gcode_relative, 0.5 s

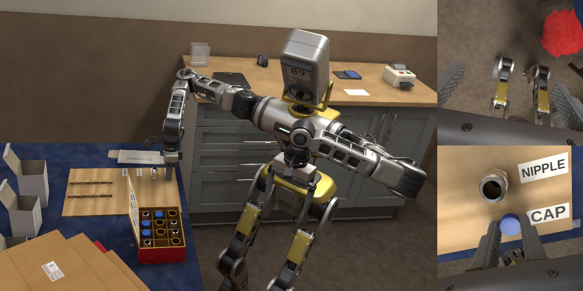R 268 -381 28, 0 -1 -100, -68 -73 0, 25. L 376 147 263, 0 0 -100, 0 -100 0, 110. Base. Camera 1339 521 995, -72 -47 -50, -59 80 11

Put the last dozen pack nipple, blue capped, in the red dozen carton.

T1 G91 G1 X2.8 Y-2.3 Z31.5 A0.0 B0.0 C0.0 S0.0
